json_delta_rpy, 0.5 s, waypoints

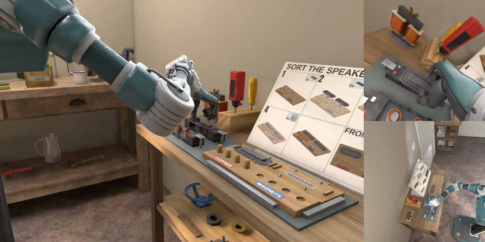R 585 -14 50, 1 0 -100, 100 0 1, 17, tips 17 25 107, 17 69 108, 6 44 74, -10 41 66, -22 39 60. Base. Camera 58 -802 334, 46 84 -28, 88 -48 0

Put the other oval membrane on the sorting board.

{"arm": {"position": {"x": -0.2, "y": 0.4, "z": -9.4}, "grip": 0.08, "thumb": {"thumb_x": 0.0, "thumb_y": 5.0, "thumb_z": 0.0}, "index": {"index_x": 1.4, "index_y": -8.9, "index_z": 0.1}, "middle": {"middle_x": 0.0, "middle_y": 0.0, "middle_z": 0.1}, "ring": {"ring_x": 0.0, "ring_y": 0.0, "ring_z": -0.5}, "little": {"little_x": 0.6, "little_y": 0.0, "little_z": -0.2}}, "base": {"forward": 0.0, "left": -0.1, "turn_left": 0.0}}
